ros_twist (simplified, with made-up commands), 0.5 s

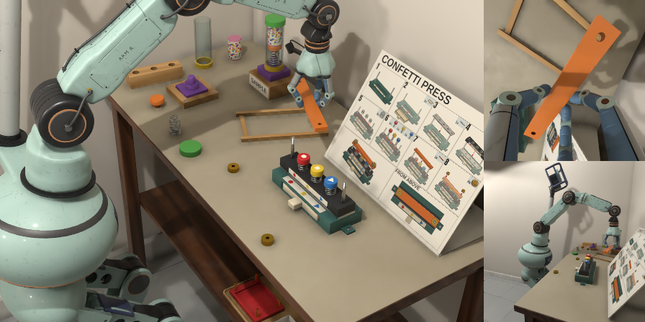R 579 -78 894, 0 1 -100, 95 -33 0, 28, tips 0 -32 147, 11 11 144, -14 11 144. Camera -411 -1371 1895, 42 69 -59, 86 -52 0

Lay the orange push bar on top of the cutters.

twist: {linear: {x: -0.113, y: -0.202, z: 0.088}, angular: {x: 0.00, y: 0.00, z: 0.38}}
gripper: {position: 0.013}
thumb: {thumb_x: 0.000, thumb_y: 0.000, thumb_z: 0.000}
index: {index_x: 0.000, index_y: 0.000, index_z: 0.000}
middle: {middle_x: 0.000, middle_y: 0.000, middle_z: 0.000}
